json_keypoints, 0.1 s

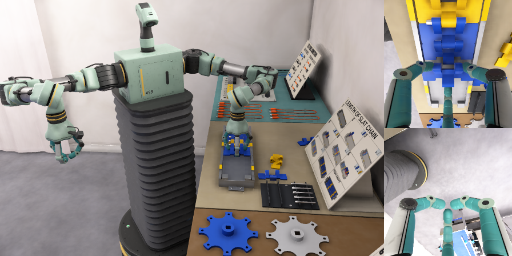R 387 -464 213, 0 0 -100, 6 -100 0, 12, tips 0 -14 132, 12 7 132, -12 7 133. L 452 199 74, 0 0 -100, 9 100 0, 59, tips 0 39 146, 35 -19 146, -30 -17 146. Base. Camera 1445 -520 807, -79 41 -45, 47 88 -4
{"right": {"points": [386.7, -464.0, 332.7, 386.0, -448.0, 212.7, 388.0, -479.7, 212.7], "thumb": [0.0, -14.3, 132.2], "index": [11.7, 6.9, 132.3], "middle": [-12.0, 6.8, 132.5]}, "left": {"points": [451.3, 198.6, 193.8, 455.2, 237.8, 73.9, 447.8, 159.5, 73.8], "thumb": [0.0, 38.7, 146.1], "index": [34.5, -18.8, 146.3], "middle": [-29.6, -16.8, 146.0]}, "base": [0.0, 0.0, 0.000]}

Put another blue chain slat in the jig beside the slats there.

{"right": {"points": [386.6, -463.8, 332.8, 385.9, -447.7, 212.8, 387.9, -479.7, 212.8], "thumb": [0.0, -13.8, 132.3], "index": [12.2, 7.1, 132.6], "middle": [-12.0, 6.9, 132.8]}, "left": {"points": [456.8, 196.0, 190.5, 454.2, 231.3, 71.6, 448.2, 168.1, 69.9], "thumb": [1.0, 25.4, 143.3], "index": [19.5, -4.9, 140.3], "middle": [-22.8, -13.1, 144.2]}}
